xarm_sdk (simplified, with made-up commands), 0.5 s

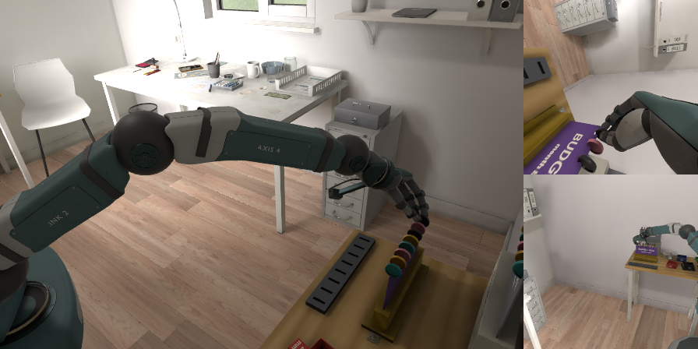R 801 -309 167, 21 -60 -77, 95 32 1, 0, tips 16 39 124, 22 55 125, 5 54 125. Base. Camera 193 -616 659, 48 70 -52, 80 -59 -5
arm.set_servo_cartesian([800.5, -309.2, 167.5, 179.4, 39.9, 108.4])
arm.set_gripper_position(3)
arm.move_thumb(15.7, 39.0, 123.6)
arm.move_index(21.8, 54.5, 124.7)
arm.move_middle(4.8, 54.2, 125.3)
base.move(0.0, 0.0, 0.0)

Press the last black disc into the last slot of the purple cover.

arm.set_servo_cartesian([801.0, -310.1, 154.6, 179.4, 39.9, 108.3])
arm.set_gripper_position(0)
arm.move_thumb(16.6, 53.8, 117.9)
arm.move_index(20.6, 44.7, 120.8)
arm.move_middle(4.9, 47.3, 122.2)
